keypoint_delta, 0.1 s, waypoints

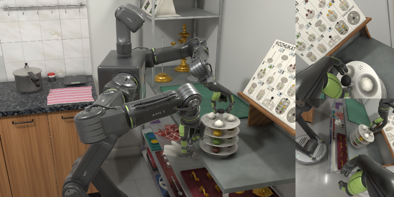R 121 578 974, -9 97 -21, 33 23 91, 18, tips 15 31 124, 23 63 126, 6 63 125, -10 40 66, -21 39 60. L 318 591 1326, 2 100 -1, -99 2 -15, 40, tips 15 -19 124, 24 -74 126, 6 -74 125, -10 -40 66, -22 -39 60. Base. Camera 800, 0 37 93, 100 1 0

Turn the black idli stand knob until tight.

R500500501502501503499499495t500501500i500500499m500500500r500500500l500500500 L501498499512500469482500544t500500500i500499500m500500500r500500500l500500500 B500500500
